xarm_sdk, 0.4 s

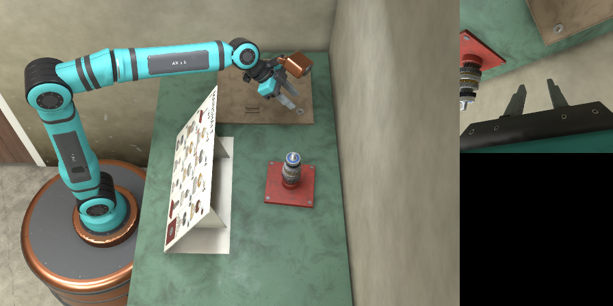R 762 133 172, 69 -17 -70, 24 97 0, 43. Base. Camera 653 -892 1399, -5 55 -83, 100 4 -4
arm.set_servo_cartesian([761.7, 133.0, 172.3, -179.8, 45.2, 166.4])
arm.set_gripper_position(332)
base.move(0.0, 0.0, 0.0)

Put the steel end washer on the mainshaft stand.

arm.set_servo_cartesian([782.2, 199.0, 98.4, -179.7, 46.2, 173.8])
base.move(-0.1, 0.0, 0.0)
